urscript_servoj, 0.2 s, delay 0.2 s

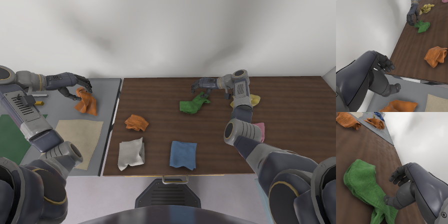R joints 12 49 8 34 49 -83 -94, 625 -175 849, 11 29 -95, 33 89 31, 39, tips 15 20 124, 21 74 125, 4 74 125, -13 75 122, -28 76 109. L joints 45 43 -4 77 59 -109 -66, 495 372 1002, 15 -19 -97, -61 75 -25, 40, tips 15 -19 125, 21 -74 126, 4 -75 125, -12 -75 122, -28 -77 109. Torso joints 623. Base. Head 0 57. Camera 104 1 1471, 54 0 -84, 0 -100 0
servoj([0.2132, 0.8538, 0.1455, 0.5927, 0.8595, -1.4429, -1.6479]) # right
rq_move(152) # right
set_thumb([0.015, 0.020, 0.124]) # right
set_index([0.021, 0.074, 0.125]) # right
set_middle([0.004, 0.074, 0.125]) # right
set_ring([-0.013, 0.075, 0.122]) # right
set_little([-0.028, 0.076, 0.109]) # right
servoj([0.7906, 0.7453, -0.0780, 1.3492, 1.0331, -1.9068, -1.1602]) # left
rq_move(150) # left
set_thumb([0.015, -0.019, 0.125]) # left
set_index([0.021, -0.074, 0.126]) # left
set_middle([0.004, -0.075, 0.125]) # left
set_ring([-0.012, -0.075, 0.122]) # left
set_little([-0.028, -0.077, 0.109]) # left
set_torso([0.623])
set_base([0.000, 0.000, 0.0000])
set_head([-0.0009, 1.0012])

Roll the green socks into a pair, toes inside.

servoj([0.1947, 0.8670, 0.1039, 0.6115, 0.8327, -1.5111, -1.6592]) # right
rq_move(151) # right
set_little([-0.027, 0.076, 0.109]) # right
rq_move(151) # left
set_ring([-0.012, -0.076, 0.122]) # left
set_little([-0.028, -0.078, 0.109]) # left
